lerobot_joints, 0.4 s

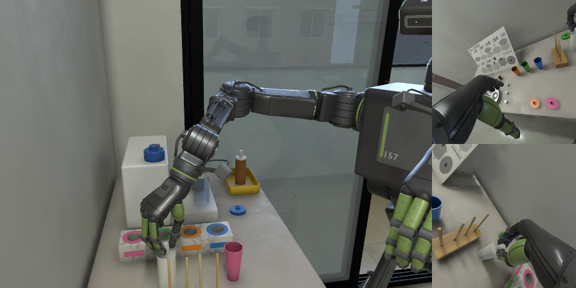R joints 98 41 -104 81 70 -55 49, 635 -231 131, -1 0 -100, 100 0 -1, 10, tips 15 34 124, 24 59 126, 6 58 125, -10 40 66, -22 39 59. L joints 98 47 -71 121 72 -97 70, 450 158 276, 0 0 -100, -100 0 0, 96, tips 15 12 123, 21 -106 124, 4 -106 125, -13 -107 122, -28 -104 102. Torso joints 399. Base. Camera 925 315 553, -58 -75 -32, -79 61 0
{"right_j1.pos": 97.7, "right_j2.pos": 40.9, "right_j3.pos": -104.2, "right_j4.pos": 81.1, "right_j5.pos": 69.9, "right_j6.pos": -55.1, "right_j7.pos": 49.4, "right_grip.pos": 10, "right_thumb_x.pos": 15.4, "right_thumb_y.pos": 33.6, "right_thumb_z.pos": 124.2, "right_index_x.pos": 23.8, "right_index_y.pos": 58.6, "right_index_z.pos": 125.6, "right_middle_x.pos": 6.3, "right_middle_y.pos": 58.4, "right_middle_z.pos": 125.4, "right_ring_x.pos": -9.9, "right_ring_y.pos": 40.0, "right_ring_z.pos": 66.4, "right_little_x.pos": -21.7, "right_little_y.pos": 39.0, "right_little_z.pos": 59.1, "left_j1.pos": 97.7, "left_j2.pos": 47.2, "left_j3.pos": -70.6, "left_j4.pos": 121.3, "left_j5.pos": 71.8, "left_j6.pos": -97.5, "left_j7.pos": 69.5, "left_grip.pos": 100, "left_thumb_x.pos": 15.1, "left_thumb_y.pos": 12.0, "left_thumb_z.pos": 123.1, "left_index_x.pos": 21.1, "left_index_y.pos": -105.7, "left_index_z.pos": 124.2, "left_middle_x.pos": 4.0, "left_middle_y.pos": -106.2, "left_middle_z.pos": 125.3, "left_ring_x.pos": -12.5, "left_ring_y.pos": -106.9, "left_ring_z.pos": 121.5, "left_little_x.pos": -28.1, "left_little_y.pos": -104.4, "left_little_z.pos": 102.2, "t1.pos": 399.5, "forward.pos": 0.0, "left.pos": 0.0, "turn_left.pos": 0.0}

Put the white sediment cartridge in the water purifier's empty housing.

{"right_j1.pos": 97.7, "right_j2.pos": 40.9, "right_j3.pos": -104.2, "right_j4.pos": 81.1, "right_j5.pos": 69.9, "right_j6.pos": -55.1, "right_j7.pos": 49.4, "right_grip.pos": 0, "right_thumb_x.pos": 15.3, "right_thumb_y.pos": 40.8, "right_thumb_z.pos": 122.8, "right_index_x.pos": 23.2, "right_index_y.pos": 54.4, "right_index_z.pos": 125.0, "right_middle_x.pos": 6.3, "right_middle_y.pos": 54.4, "right_middle_z.pos": 124.0, "right_ring_x.pos": -9.9, "right_ring_y.pos": 40.0, "right_ring_z.pos": 64.4, "right_little_x.pos": -20.7, "right_little_y.pos": 39.0, "right_little_z.pos": 58.1, "left_j1.pos": 97.7, "left_j2.pos": 47.2, "left_j3.pos": -70.6, "left_j4.pos": 121.3, "left_j5.pos": 71.8, "left_j6.pos": -97.5, "left_j7.pos": 69.5, "left_grip.pos": 100, "left_thumb_x.pos": 15.1, "left_thumb_y.pos": 12.0, "left_thumb_z.pos": 123.1, "left_index_x.pos": 21.1, "left_index_y.pos": -105.7, "left_index_z.pos": 124.2, "left_middle_x.pos": 4.0, "left_middle_y.pos": -106.2, "left_middle_z.pos": 125.3, "left_ring_x.pos": -12.5, "left_ring_y.pos": -106.9, "left_ring_z.pos": 121.5, "left_little_x.pos": -28.1, "left_little_y.pos": -104.4, "left_little_z.pos": 102.2, "t1.pos": 399.5, "forward.pos": 0.0, "left.pos": 0.0, "turn_left.pos": 0.0}
